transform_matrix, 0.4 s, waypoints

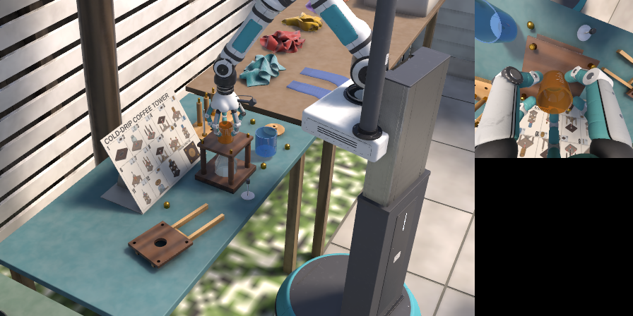R 473 237 217, 0 0 -100, 44 90 0, 69, tips 0 -42 147, 40 -13 147, 25 35 147, -24 34 147, -39 -13 147. Base. Camera -779 1612 1438, 53 -61 -59, -75 -66 0
matrix: -0.900 0.436 0.000 0.473 0.436 0.900 0.002 0.237 0.001 0.002 -1.000 0.217; gripper: 0.069; thumb: 0.000 -0.042 0.147; index: 0.040 -0.013 0.147; middle: 0.025 0.035 0.147; ring: -0.024 0.034 0.147; little: -0.039 -0.013 0.147
base: 0.000 0.000 0.000

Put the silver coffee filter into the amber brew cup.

matrix: -0.900 0.436 0.000 0.473 0.436 0.900 0.002 0.237 0.001 0.002 -1.000 0.230; gripper: 0.068; index: 0.040 -0.013 0.146; middle: 0.024 0.034 0.147; ring: -0.025 0.034 0.147; little: -0.040 -0.013 0.147
